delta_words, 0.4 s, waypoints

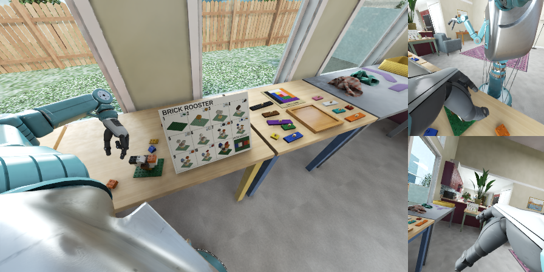R 601 271 76, 40 71 58, 87 -50 1, 96, tips 15 -12 123, 21 106 124, 4 106 125. L -342 427 314, -17 77 -62, -97 0 26, 29, tips 15 -17 124, 15 -77 126, 7 -44 74. Base. Head 36 46. Camera 585, 0 72 69, 100 0 0

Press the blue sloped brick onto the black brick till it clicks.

R right 0 tipaway 0 L right 0 tipaway 0 open 1t500500500i500500500m500500500 B475586371
